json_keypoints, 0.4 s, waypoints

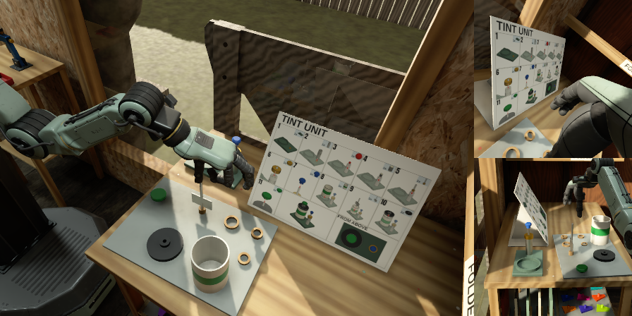R 796 161 207, 13 7 -99, 96 25 15, 101, tips 19 -3 150, 31 117 151, 8 118 150, -14 49 79. Camera 1011 -292 770, -26 67 -70, 91 41 5
{"arm": {"points": [779.9, 152.2, 326.0, 737.7, 145.8, 198.5, 853.8, 176.5, 216.3], "thumb": [19.4, -3.0, 150.2], "index": [30.7, 117.2, 150.9], "middle": [8.3, 117.8, 150.4], "ring": [-13.7, 48.5, 79.3]}}

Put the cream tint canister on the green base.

{"arm": {"points": [836.1, 16.3, 287.4, 789.1, -22.2, 165.9, 887.8, 58.2, 169.0], "thumb": [19.4, -7.5, 149.2], "index": [30.7, 119.2, 150.1], "middle": [8.2, 119.6, 150.2], "ring": [-13.8, 48.7, 80.3]}}
